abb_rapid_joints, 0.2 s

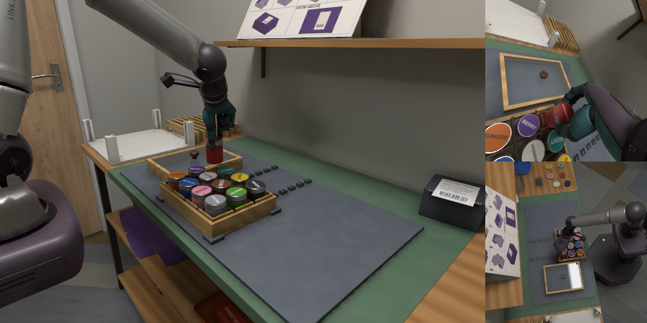R joints -37 25 -45 108 -112 -47 87, 524 95 147, -1 0 -100, 70 71 -1, 41, tips 15 17 124, 24 73 126, 7 72 125, -10 43 56, -22 42 51. Torso joints 604. Base. Camera 93 -549 394, 59 72 -37, 77 -64 -1
MoveAbsJ [-36.9,25.5,-44.6,108.0,-111.9,-47.1,87.0], vmax, fine, tool0;
g_MoveTo 40.7;
Set_thumb [15.0,17.1,124.2];
Set_index [23.9,73.3,125.5];
Set_middle [6.6,72.3,125.1];
Set_ring [-10.0,43.1,55.9];
Set_little [-22.0,42.0,50.6];
Set_torso [603.5];
Set_base [0.0,0.0,0.0];

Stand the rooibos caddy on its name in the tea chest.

MoveAbsJ [-35.8,27.4,-42.7,109.1,-108.0,-45.5,83.5], vmax, fine, tool0;
g_MoveTo 25.9;
Set_thumb [15.9,32.0,121.7];
Set_index [22.8,65.4,123.9];
Set_middle [6.4,65.5,123.2];
Set_ring [-10.1,43.3,55.8];
Set_little [-21.5,41.6,50.9];
Set_base [0.0,-0.1,0.0];
